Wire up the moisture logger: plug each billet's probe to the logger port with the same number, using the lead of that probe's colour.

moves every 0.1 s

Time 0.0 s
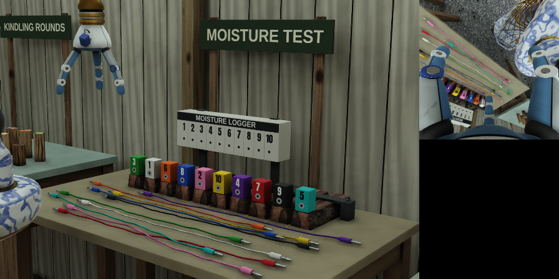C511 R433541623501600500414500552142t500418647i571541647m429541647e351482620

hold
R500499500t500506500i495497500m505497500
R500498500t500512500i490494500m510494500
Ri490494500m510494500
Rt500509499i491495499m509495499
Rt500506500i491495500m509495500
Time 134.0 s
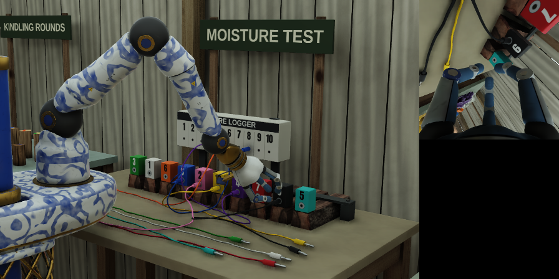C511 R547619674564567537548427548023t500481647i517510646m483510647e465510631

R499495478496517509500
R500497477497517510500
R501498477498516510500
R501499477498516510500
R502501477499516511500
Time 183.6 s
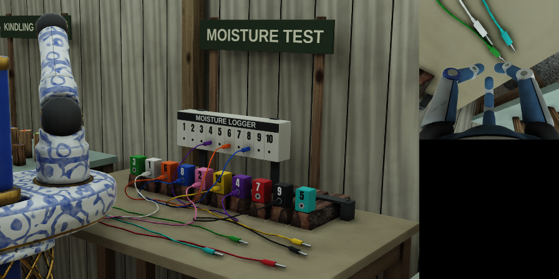C511 R379629778500600508409496541023t500481646i517510647m483510646e386509715

R480512509492487499500e490522516
R488511506495491500500e494518512
R495507503498495500500e498510506
hold
hold
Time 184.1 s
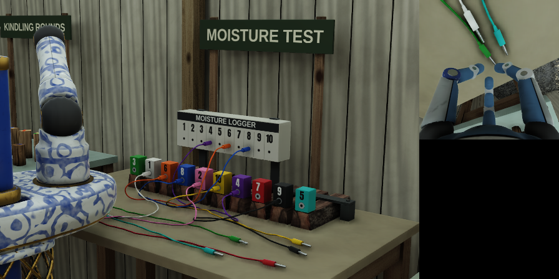C511 R373633781500600500404500527023t500481646i517510647m483510646e383517720

hold
hold
R508504493
R515509487
R516518486500501500500
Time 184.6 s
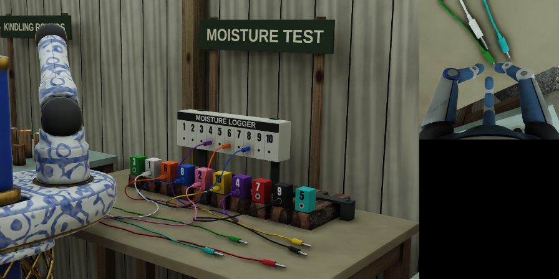C511 R377636778500600500404500527023t500481646i517510647m483510646e384515720

R511524490
R506526494
R503522497
R501517499
R500512500
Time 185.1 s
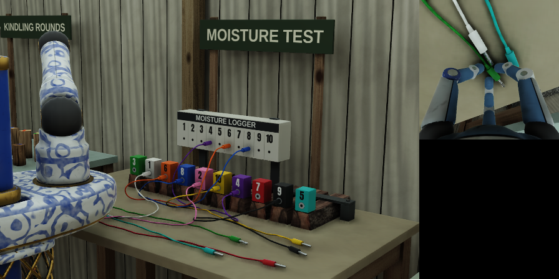C511 R379647775500600500404500528023t500481646i517510647m483510646e385521724

hold
hold
Rt500502499i497499499m503499499
Rt500506498i492496497m508496497
Rt500510496i487493494m513493494
Rm512494494
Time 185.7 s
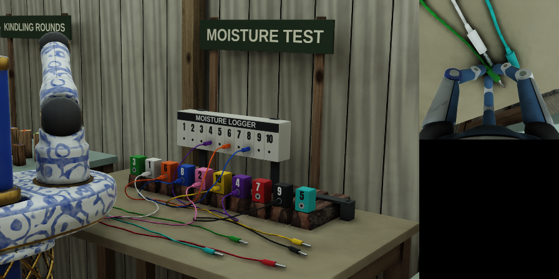C511 R379648775500600500404500528013t500486645i514508645m488505644e385521725

Rt500507497i488494495m511495495
Ri488493494m508498496
Ri489493494m507499497
R501500500m507500497
R501496500500501500500
R501488500500504500500
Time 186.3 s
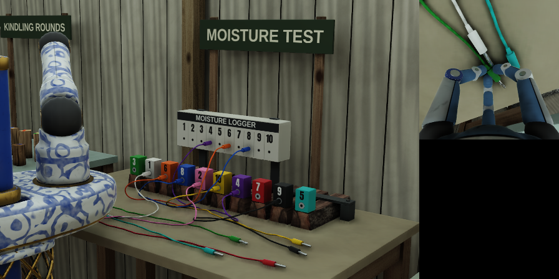C511 R379647775500600500404500528011t500487644i514508645m489503643e386521724

R503479500500508500500i488492493m507501497
R508471499500513500500
R514467499500517500500
R520469500500519500500t500506497i488493494m509498496
R524474500500519500500
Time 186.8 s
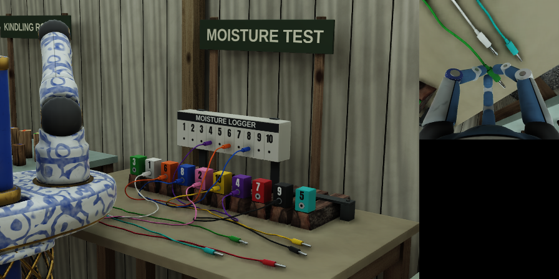C511 R385633775500600501414500551011t500487644i514508645m489504643e388512718

R526481501500519500500e504489492
R526486501500519500500
R525489501500519500500
R526492502500519499500
R525495503500519499500
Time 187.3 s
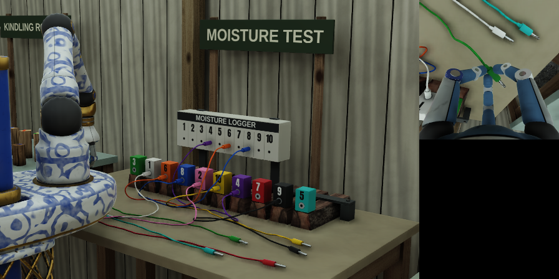C511 R399626776500600501437499577010t500487644i514508645m490503643e391508716

R524497503500519500500
R524499503501518500500
R523500504501518499500
R521502505500519499500
R520503505500519500500
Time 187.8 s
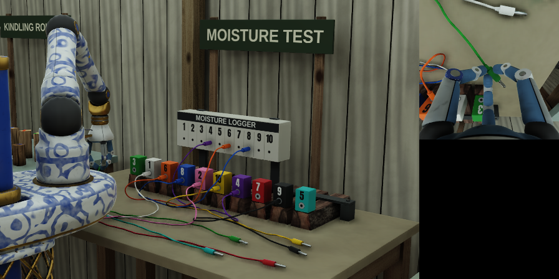C511 R411625778501600501466499594010t500487644i514508645m490503643e394509718

R519505505501519500500
R519506506501518500500
R517507507501518500500
R515507507501519500500
R514508508501519500500
